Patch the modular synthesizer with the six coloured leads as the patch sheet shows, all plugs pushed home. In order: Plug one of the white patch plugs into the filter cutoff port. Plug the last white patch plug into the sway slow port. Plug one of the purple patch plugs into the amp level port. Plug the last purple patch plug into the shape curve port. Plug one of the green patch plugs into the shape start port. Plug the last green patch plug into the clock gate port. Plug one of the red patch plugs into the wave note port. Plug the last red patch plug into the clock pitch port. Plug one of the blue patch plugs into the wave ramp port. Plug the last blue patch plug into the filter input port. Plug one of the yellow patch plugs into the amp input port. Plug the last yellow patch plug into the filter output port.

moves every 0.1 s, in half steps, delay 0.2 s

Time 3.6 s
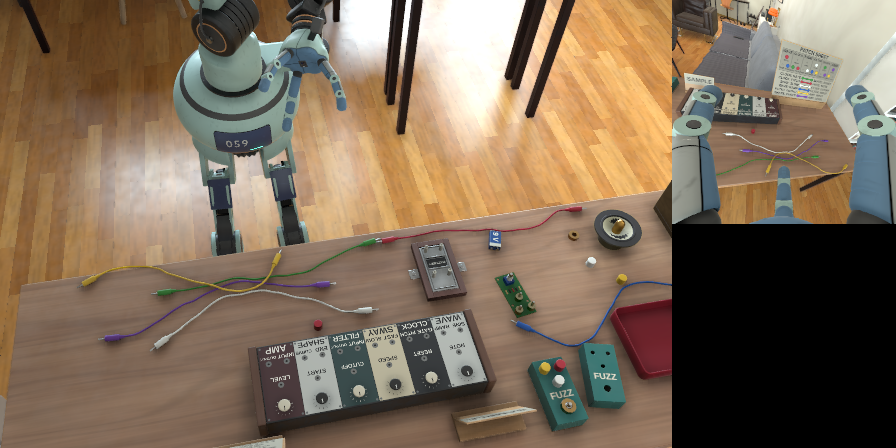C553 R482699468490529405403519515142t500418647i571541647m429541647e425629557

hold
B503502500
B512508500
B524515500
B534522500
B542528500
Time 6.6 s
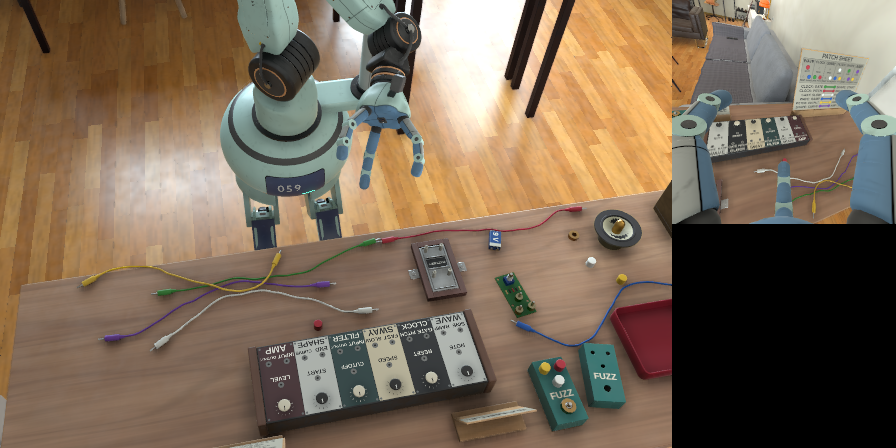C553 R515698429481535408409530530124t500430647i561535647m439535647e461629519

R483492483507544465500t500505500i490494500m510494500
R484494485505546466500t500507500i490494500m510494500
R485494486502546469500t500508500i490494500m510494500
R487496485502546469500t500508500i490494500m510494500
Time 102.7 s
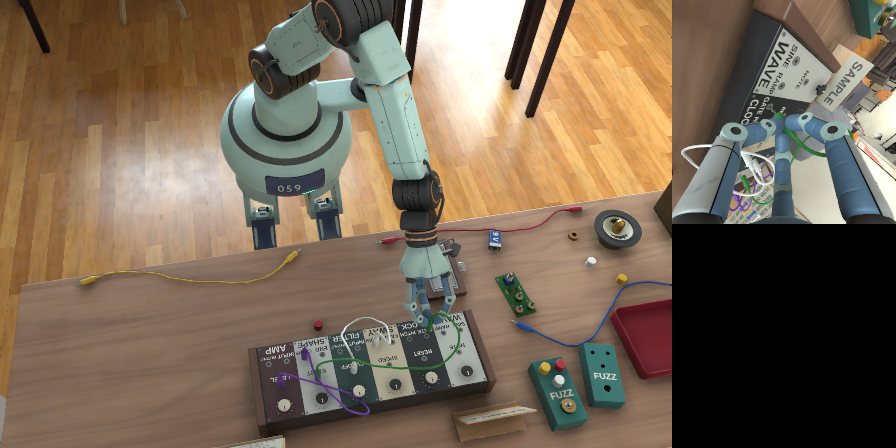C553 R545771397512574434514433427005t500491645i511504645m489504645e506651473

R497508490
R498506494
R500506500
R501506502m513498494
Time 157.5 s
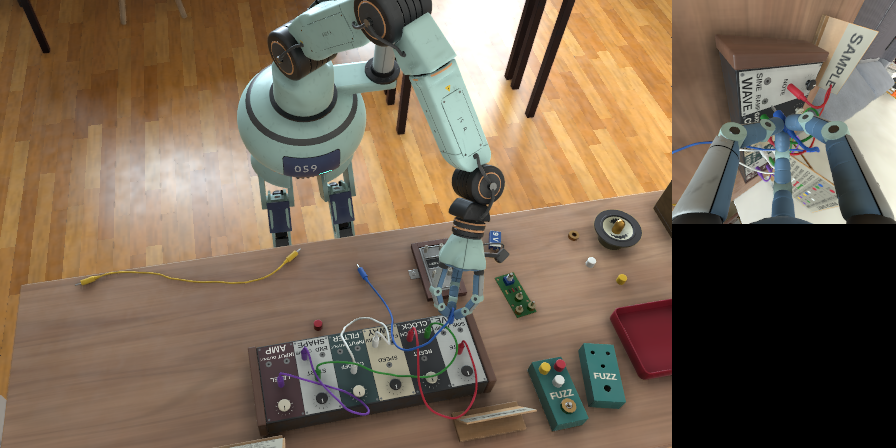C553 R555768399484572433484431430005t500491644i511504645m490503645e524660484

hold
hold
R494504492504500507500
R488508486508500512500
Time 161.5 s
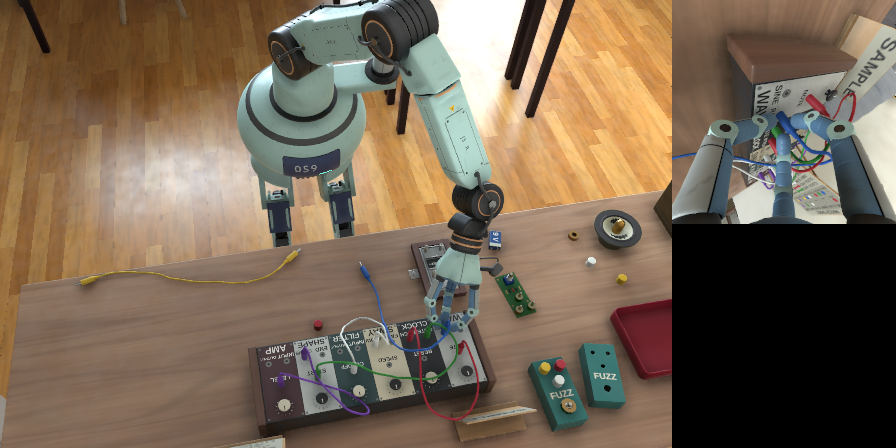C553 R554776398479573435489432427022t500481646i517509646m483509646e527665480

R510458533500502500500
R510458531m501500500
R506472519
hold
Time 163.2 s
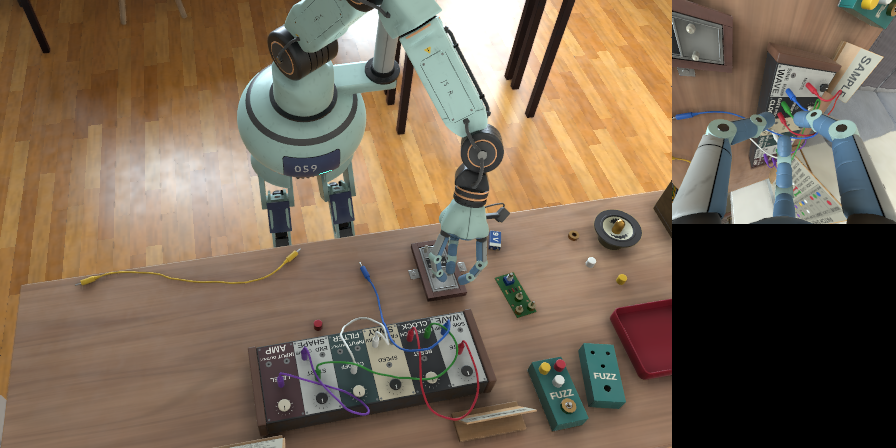C553 R554754413489589456495455411026t500479646i519511647m482511646e514647493

R430498520554480499500
R429508521555480503500
R429518521555478506500
R435526519556480507500
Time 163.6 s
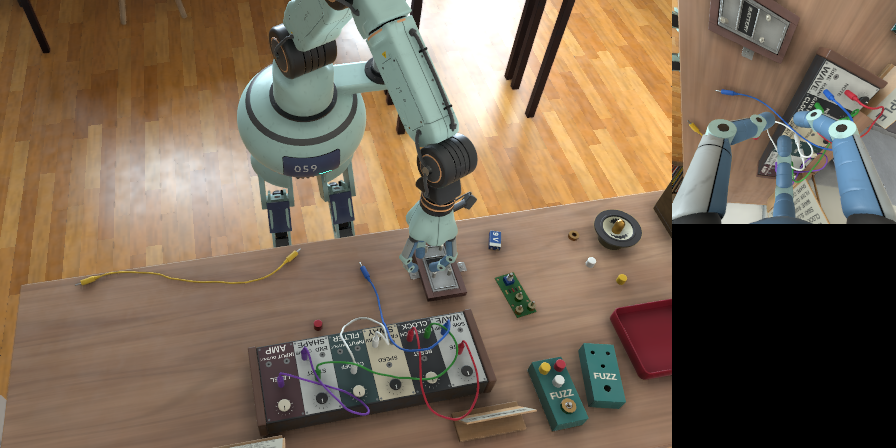C553 R539752418495600492510492401026t500479646i519511647m482511646e506647489

R447532519556480510500
R467538517553480513500
R483544514551482514500
R492558515547484515500
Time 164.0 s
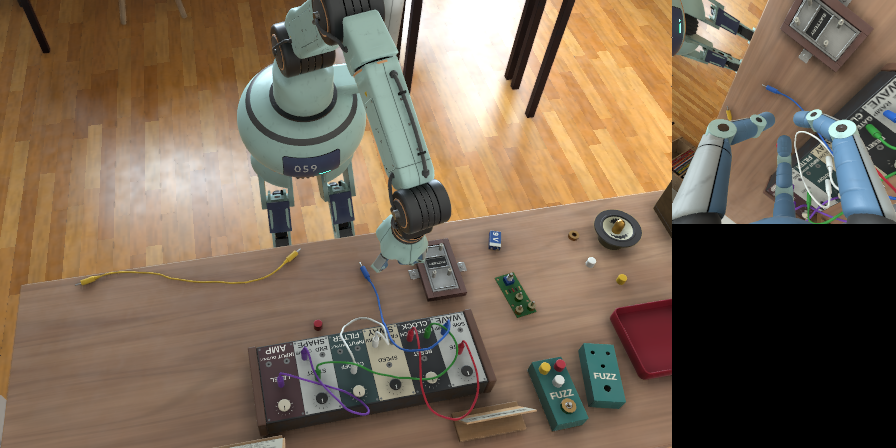C553 R526756424489594531525533409026t500479646i519511647m482511646e505657476

R493570514539486514500
R495586515523490509500
R495592512
R495576510
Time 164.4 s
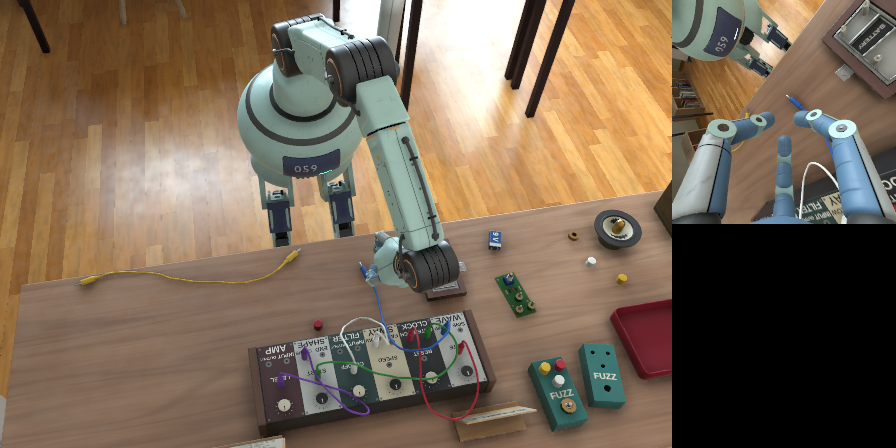C553 R523768428475577559530564429026t500479646i519511647m482511646e511678462

R498558504
R500530500
hold
R500500500
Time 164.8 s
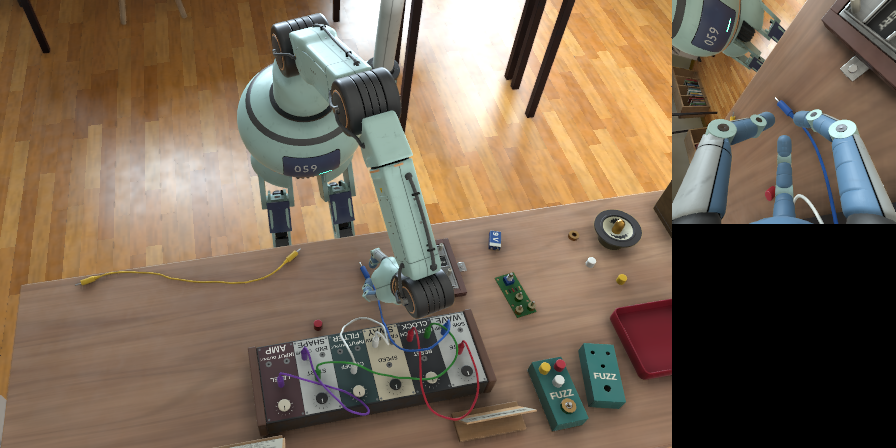C553 R522784430473574561530567432026t500479646i519511647m482511646e513689458

hold
hold
hold
R490516519500502500500
R479532537497502500500
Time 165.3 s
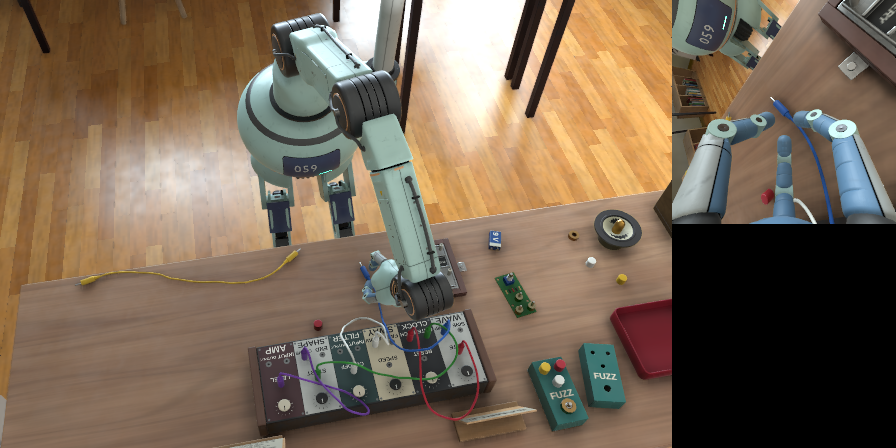C553 R522786430473575561530567432026t500479646i519511647m482511646e513689458

R480532533497502500500
R488524520
R495520512
R497514508
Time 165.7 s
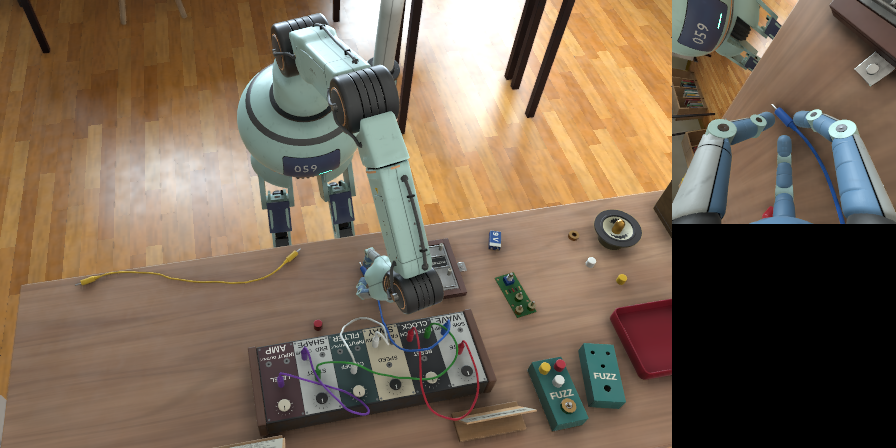C553 R519791435474575560530566431026t500479646i519511647m482511646e512687458

hold
Rm499501501
R498504501i500502500
hold
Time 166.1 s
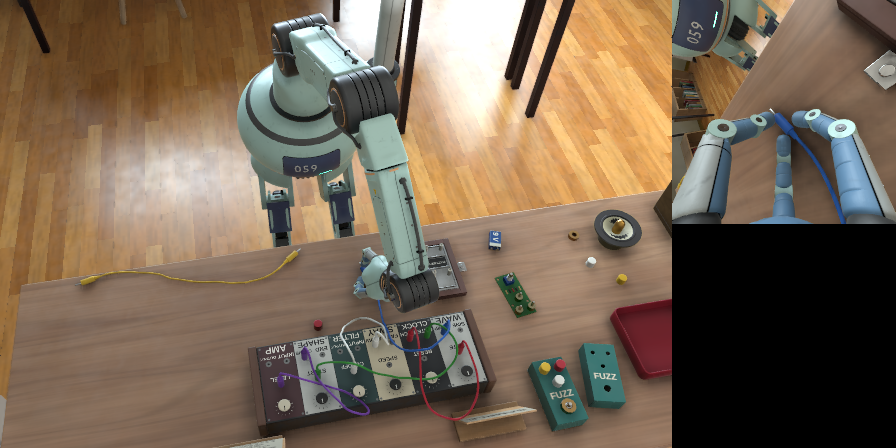C553 R518794437474575560530566431024t500479646i518509646m483509646e512687458

Rt500504500i496500500m503499501
R498508501
R500512500t500504501i496499501m504499501
R500512500t500504500i497500501m504500501
R500512503t500505500i497501501m504501501
Rt500505500i500504501m500504501
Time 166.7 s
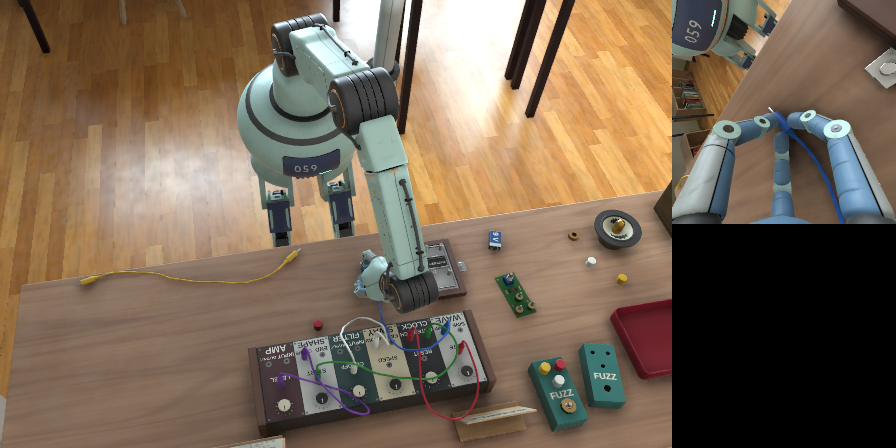C553 R518795437474575560530566431014t500484647i514504645m487504646e512688458

R500510503t500502499i498504500m502504500
Rt500505497i494501498m507501498
Rm507501498
hold
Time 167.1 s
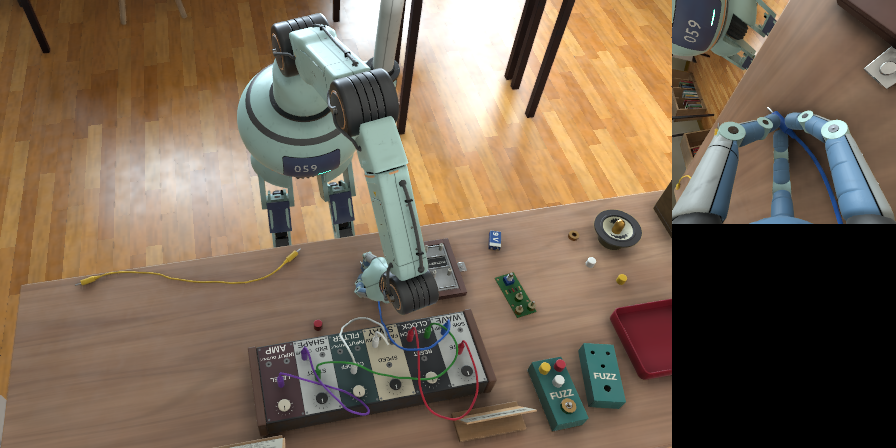C553 R518795437474575560529566431010t500486647i513503645m488502645e512688458

hold
R500486503499500498500
R500460503495500497500
R498432501479500491500t500503498i493499497m507499497
R497416500466500485500t500503499i492498497m508498496
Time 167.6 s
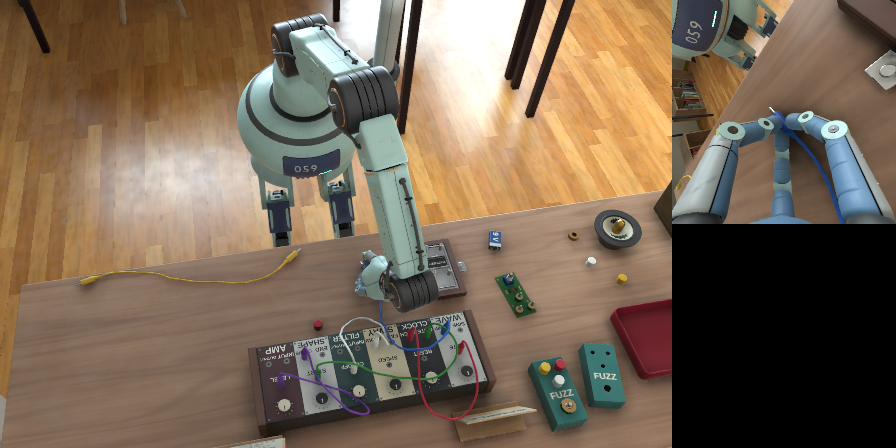C553 R518793437474576560530565430008t500489645i512504645m489504646e512687458

R495402491455500481500t500503499i491497496m510497496
R493398477451498479500t500503499i490497495m511497495
R489394457448498476500
R486400441451498476500i489497495
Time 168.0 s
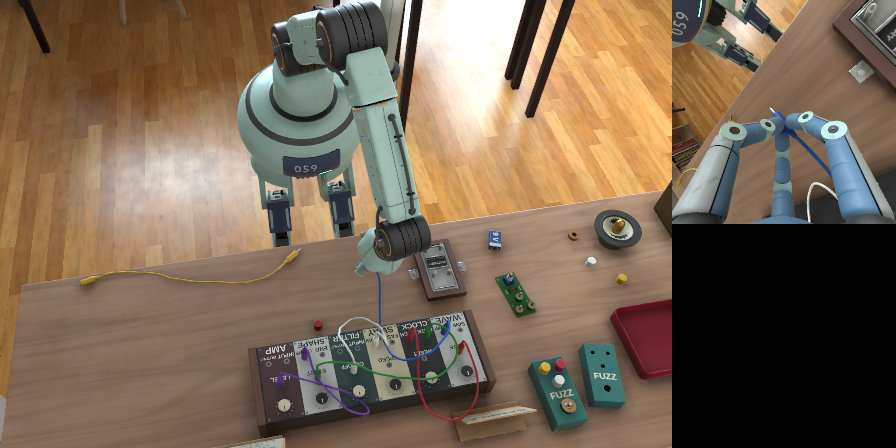C553 R517774435484592536536539415006t500491644i512504645m489504646e506663471

R483418428451498476500
R482438418449498478500m511497494
R481468411449498478500
R480496406451498476500
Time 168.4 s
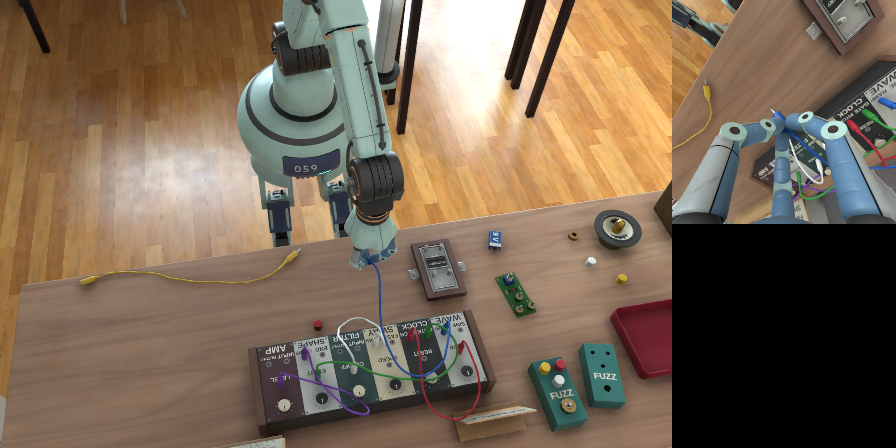C553 R515755420502600498541497409005t500491644i512504645m489504646e496644489

R478512400451498476500
R480520406456498480500
R484520432466498485500
R489520462474498488500
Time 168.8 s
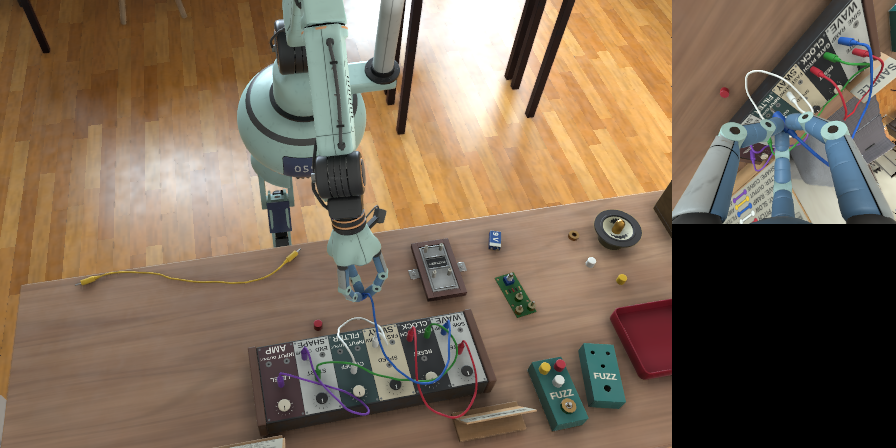C553 R511753399518591463539459418005t500491644i512504645m489503646e491642491

R497518484480498488500
R499518496482500492500t500502499
R501520502485500492500
R500524503486498493500m511498495
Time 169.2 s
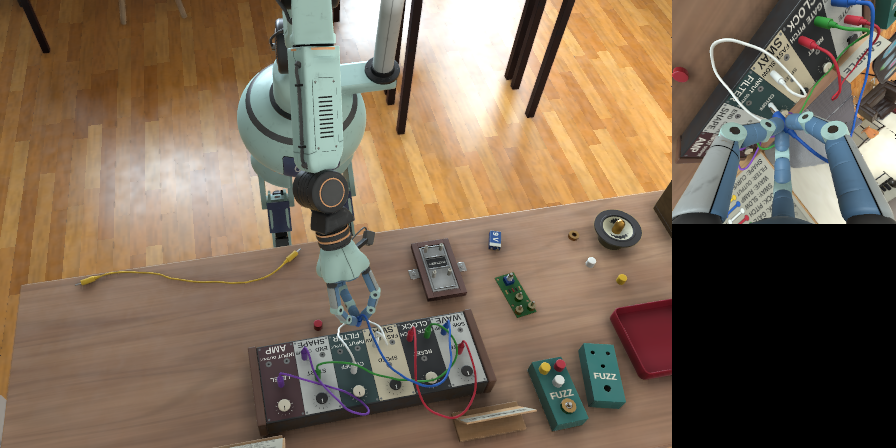C553 R509757391527581447535441427005t500491644i512504645m489503645e488646486

R499530498486498493500
R497538497488500495500
R499540498m511498494
R500538500497500500500i489498494
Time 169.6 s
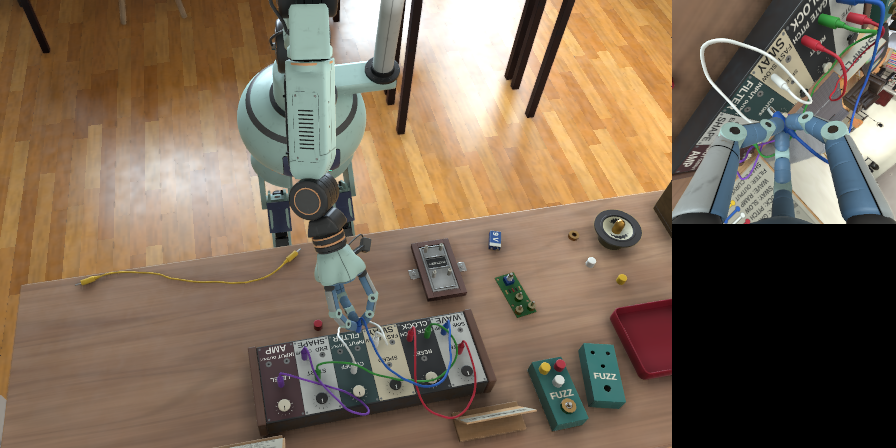C553 R509763391531574440533432434005t500491644i512504645m489503646e488648483

R500522500
R500508500
Ri489498495
R500500500
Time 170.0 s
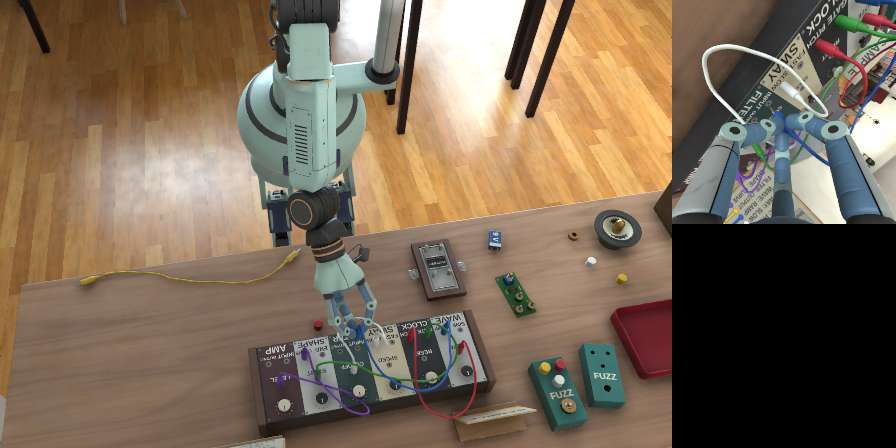C553 R509769391531572438532431436005t500491644i512504645m489503645e488652478

hold
R500502500
R502510499t500501499
R503516495
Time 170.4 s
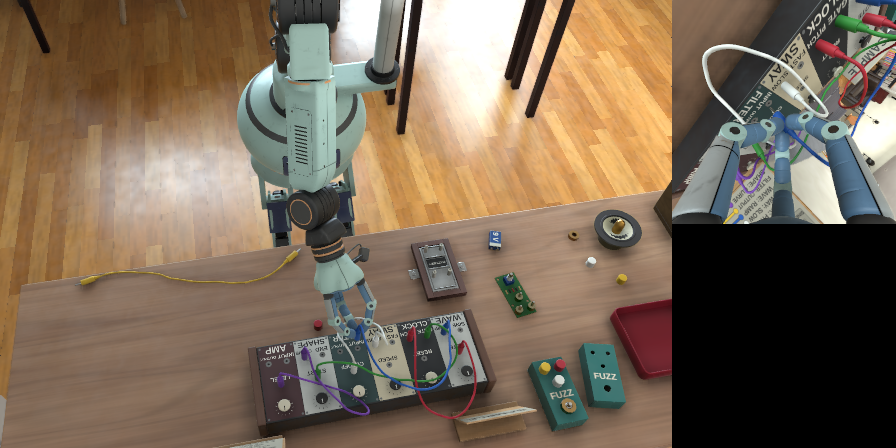C553 R509769391531572438532431436005t500491644i512504645m489503645e488652478

R502514493
R501510492
R499508490
R498508491t500504498i490497495m510497495
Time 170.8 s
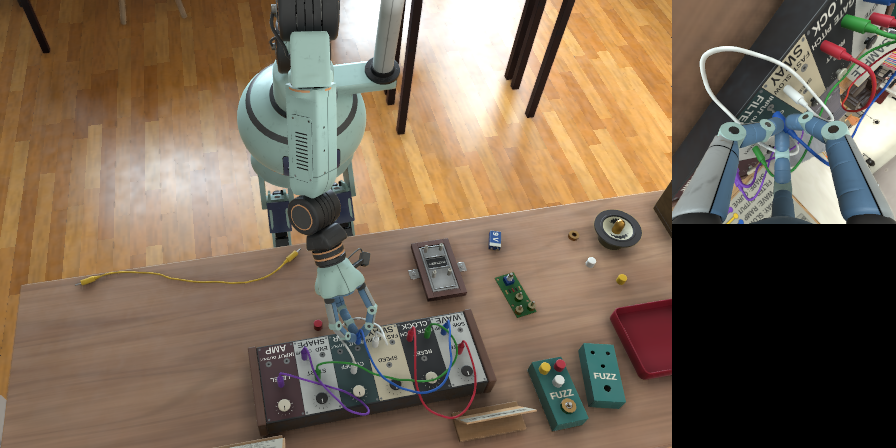C553 R509772390531572438532431436006t500491644i512504645m489503645e488654476

R499506496
R500504500
R501504502t500503499
R501506502
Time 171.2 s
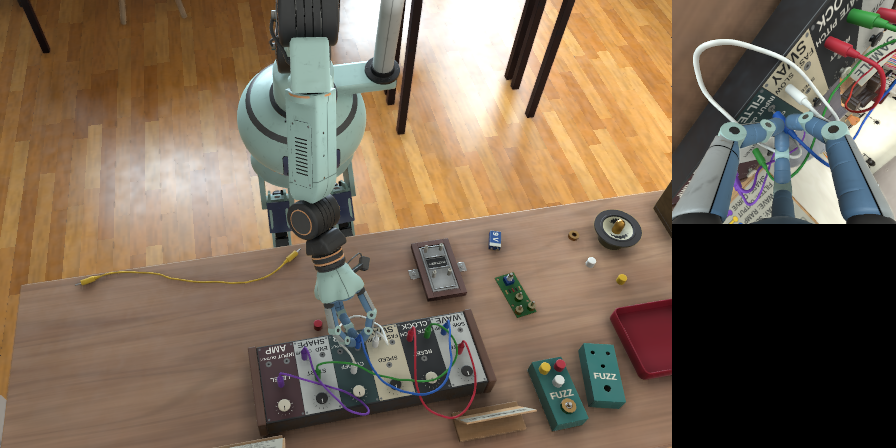C553 R509773388531572438532431436005t500492644i512504645m489503645e488655474

hold
hold
R500508500
R500514500t500506497i486494493m515494492
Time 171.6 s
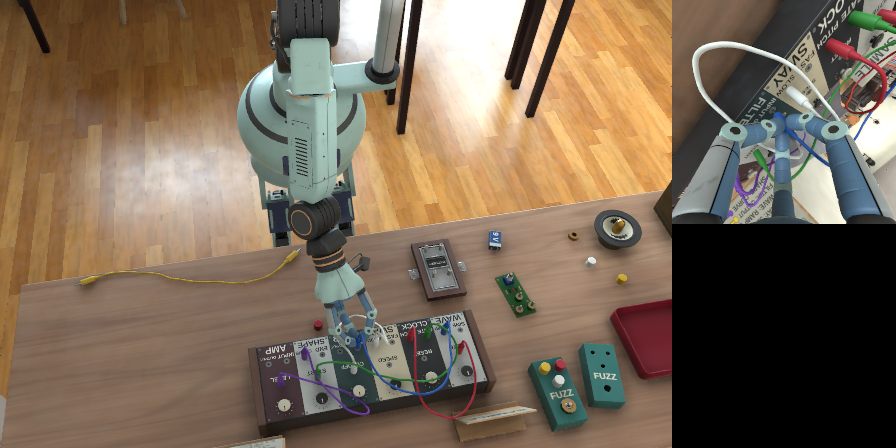C553 R509774389531572438532431436005t500492644i512504645m489504645e488656474

R500518500i485494492
R500520500t500506496m516493491
R498522501i485493492
R498524501
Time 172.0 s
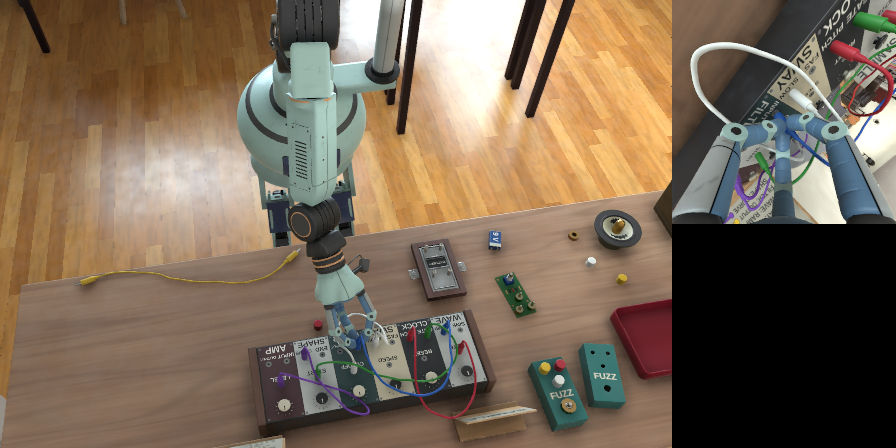C553 R509776389531572438532430436004t500494643i511505645m490505645e488657473

Rt500504498
hold
hold
R500506500t500501500i487493493m513493493
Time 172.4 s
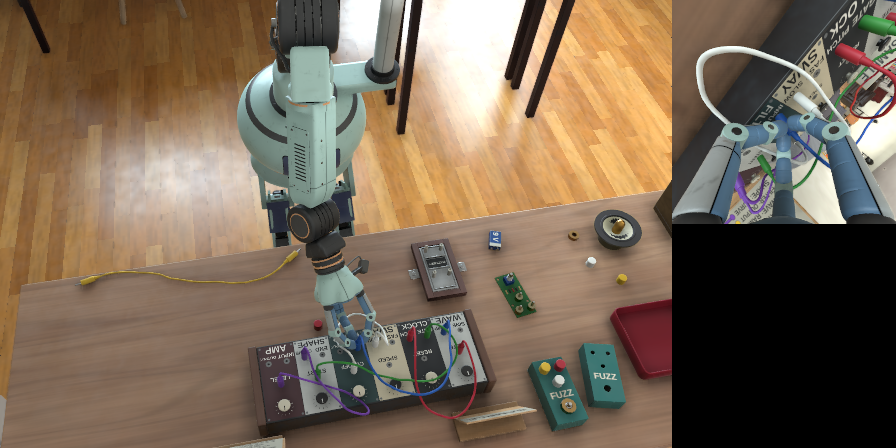C553 R509777389531571437532430436002t500496642i511506645m490505645e488658472

R500498500t500494502i494497497m505498497
R500498497t500486504i503503500m495503500
R500498500t500485504i506505501m492506501
R498496504i507506502m492507502
R495490510
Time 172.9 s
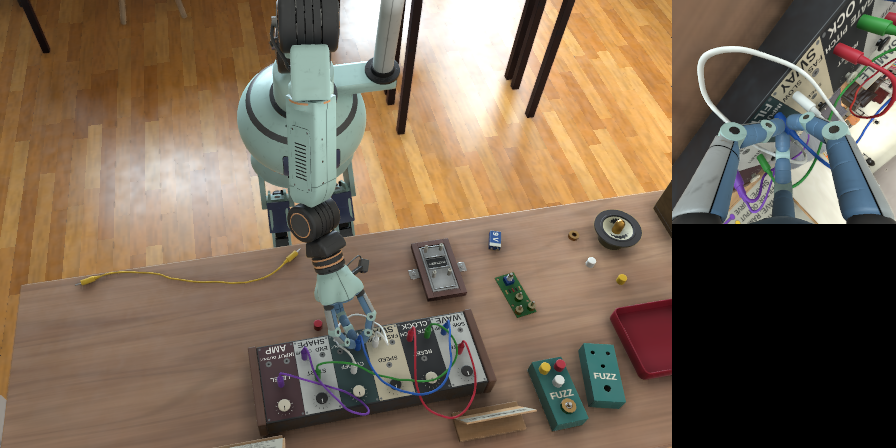C553 R509776389531572438532430436008t500490644i513505645m489505645e488657473

R490478519i502502500m498502500
R487466527
R485458529i499500500m500499500
R487458527
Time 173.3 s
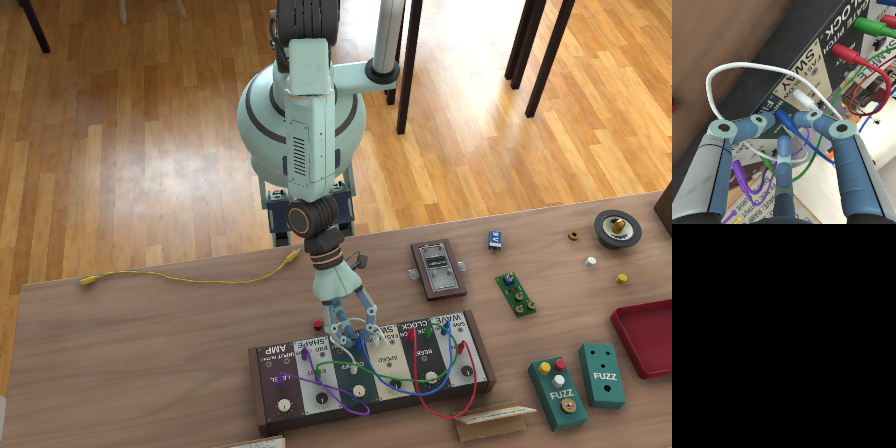C553 R508774391531572438532431436027t500479647i519511647m481511647e488655475

R490474516
R497490505
hold
hold
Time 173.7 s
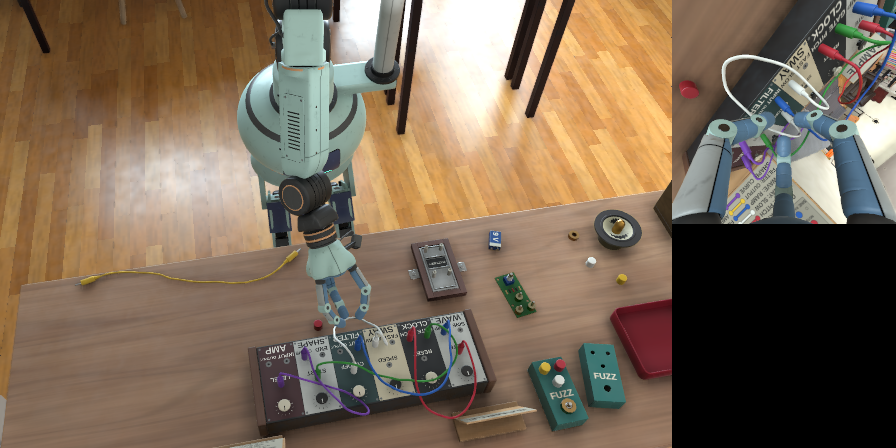C553 R505766397531572438532431436026t500479647i518511647m481510647e486648483

hold
hold
R497478505
R493454514500500497500
R487446522504504486500
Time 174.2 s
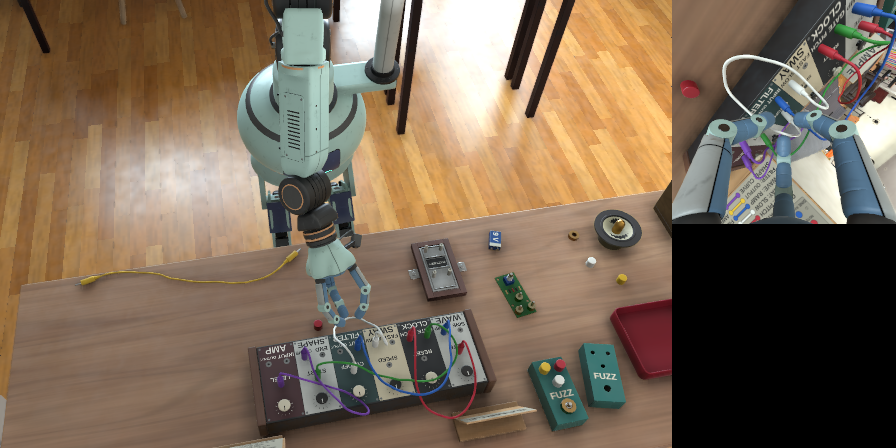C553 R505766397531572438532431436026t500479647i518511647m481510647e486648483

R481452530509506471500
R464462538517506459500
R452474546526506457500
R442482552535506457500
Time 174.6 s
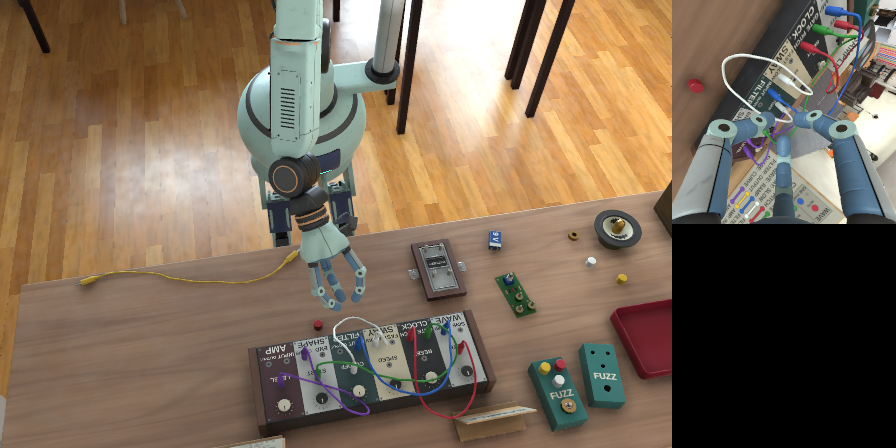C553 R503755401537570439523430433026t500479647i518511647m481510647e484642491

R438486553541504462500
R438492553548504467500
R439496549550506473500
R442502547553506479500
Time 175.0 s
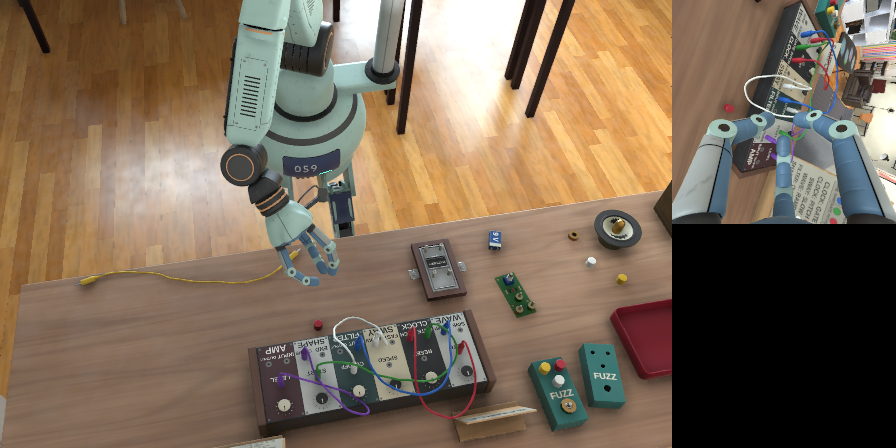C553 R491750413556568454499444417026t500479647i518511647m481510647e475641494

R445504547555506484500
R447510545556506492500
R447514543557508496500
R452518539557508502500
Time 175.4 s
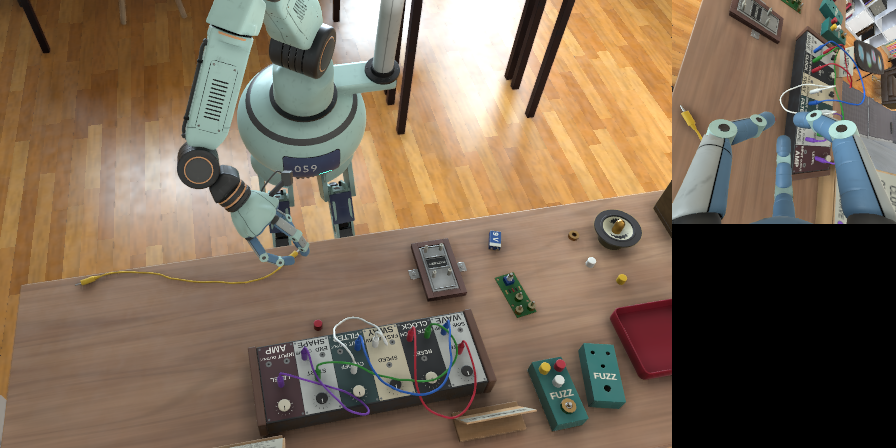C553 R479750425567571478488481403026t500479647i518511647m481510647e467644491

R457520536556510507500
R468520530554510511500
R477522522554510514500
R489524515552512518500
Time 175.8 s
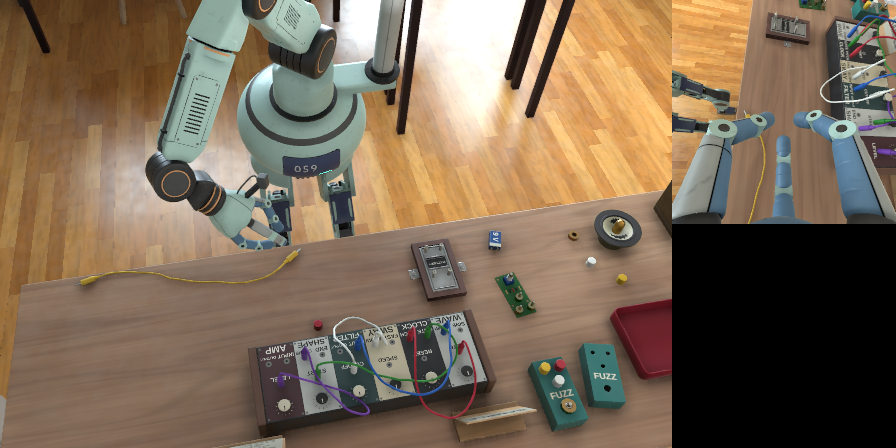C553 R468754435566575505481522404026t500479647i518511647m481510647e462648486

R495524510551512522500
R501528507548512525500
R502534506545512528500
R502546506538510526500
